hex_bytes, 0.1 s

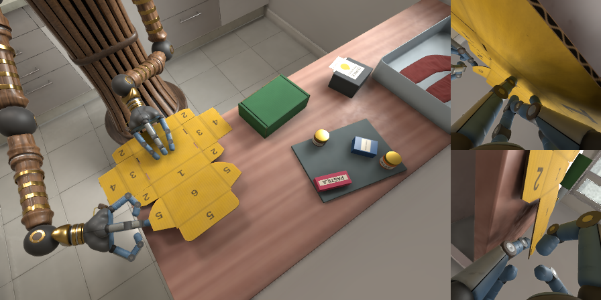R -298 744 137, 92 34 22, 37 -92 -15, 13, tips 0 1 177, 34 0 132, 0 34 132, -35 0 132. L -303 779 419, 48 48 -73, -26 88 41, 0, tips 0 -27 161, 32 -6 190, -1 -36 190, -31 -6 189. Base. Camera 1575, -7 89 46, 100 8 0

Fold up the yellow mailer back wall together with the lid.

87A80E8017F885B732F27800800800800800800800800800800800800800800800800800800FFF800800800800800800800800800800800800800800800
